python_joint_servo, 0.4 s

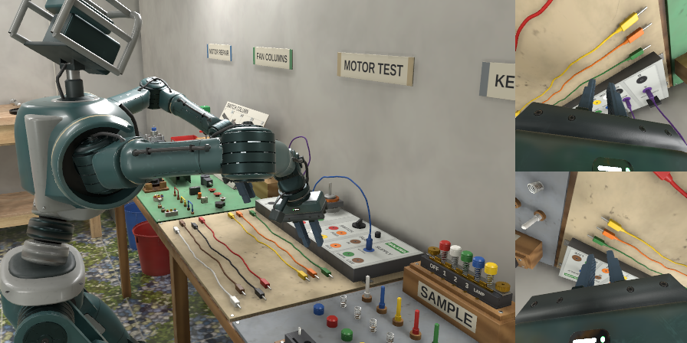R joints 106 52 -118 111 75 -59 20, 503 -228 93, 37 4 -93, -65 73 -23, 22. L joints 104 41 -115 110 77 -60 24, 497 146 92, 34 -9 -94, 73 65 20, 22. Torso joints 361. Base. Camera -63 -1224 572, 38 89 -26, 92 -40 -1
right.servo_j([1.856, 0.906, -2.066, 1.938, 1.305, -1.030, 0.355])
right.gripper.move(0.022)
left.servo_j([1.815, 0.710, -2.006, 1.914, 1.341, -1.044, 0.412])
left.gripper.move(0.022)
torso.move(0.361)
base.move(0.000, 0.000, 0.000)

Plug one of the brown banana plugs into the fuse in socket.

right.servo_j([1.946, 0.788, -2.133, 2.120, 1.417, -1.354, 0.264])
left.servo_j([1.932, 0.720, -2.104, 2.119, 1.464, -1.341, 0.261])
